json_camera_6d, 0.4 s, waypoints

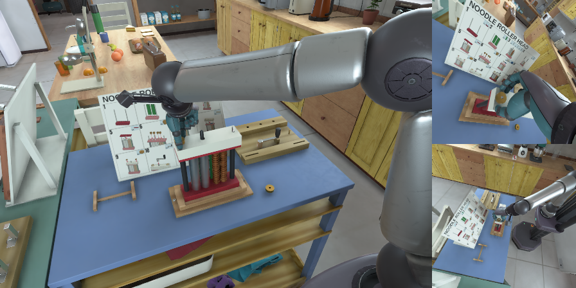R -96 -13 681, 4 80 60, -8 -60 80, 37, tips 15 20 124, 24 73 126, 7 73 125, -10 40 63, -21 39 57. Base. Camera 645, -3 -79 -61
{"arm": {"position": [-0.096, -0.013, 0.681], "rotation": [-0.996, 0.080, -0.045, -0.084, -0.598, 0.797], "gripper": 0.037, "thumb": [0.015, 0.020, 0.124], "index": [0.024, 0.073, 0.126], "middle": [0.007, 0.073, 0.125], "ring": [-0.010, 0.040, 0.063], "little": [-0.021, 0.039, 0.057]}, "base": [0.000, 0.000, 0.000]}

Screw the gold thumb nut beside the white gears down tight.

{"arm": {"position": [-0.097, -0.013, 0.680], "rotation": [-0.647, 0.485, -0.588, -0.761, -0.373, 0.530], "gripper": 0.037, "thumb": [0.014, 0.020, 0.124], "index": [0.024, 0.073, 0.126], "middle": [0.007, 0.072, 0.125], "ring": [-0.010, 0.040, 0.066], "little": [-0.022, 0.039, 0.059]}, "base": [0.000, 0.000, 0.000]}
